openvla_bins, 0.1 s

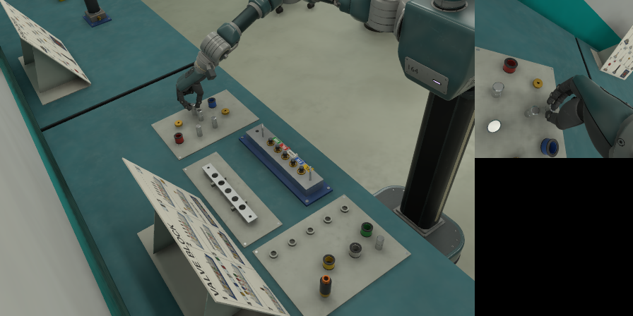R -149 -176 1442, 10 70 71, -99 11 4, 10, tips 15 32 124, 23 58 125, 6 57 126, -10 40 63, -21 39 57. Base. Camera 1733, -11 -70 -71

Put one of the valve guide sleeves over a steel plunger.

128 124 124 128 128 128 0 128 128 128 128 128 128 128 128 128 128 128 128 128 129 127 128 128 128
